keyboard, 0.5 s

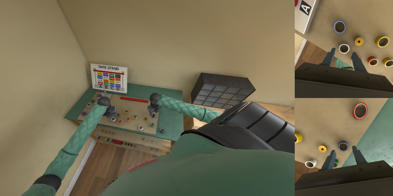R 60 770 470, 0 100 0, 87 0 50, 52. L -311 770 431, 0 100 0, 98 0 22, 52. Base. Camera 1658, 0 76 64, 100 0 0

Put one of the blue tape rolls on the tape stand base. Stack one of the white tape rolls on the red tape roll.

R> a2 f32 L> f33 w1
